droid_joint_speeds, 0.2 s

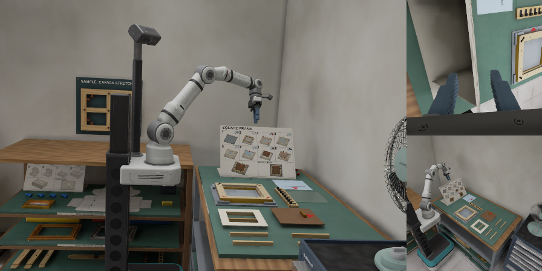R joints -28 35 68 -26 93 -147, 611 186 319, -2 -50 -87, -4 -87 50, 40. Torso joints 525. Base. Camera 60 -1975 567, 11 98 -16, 99 -10 5

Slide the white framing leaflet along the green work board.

[0.06, -0.02, 0.27, -0.01, -0.25, 0.05, 0.64, 0.000, 0.000, 0.000, 0.00]
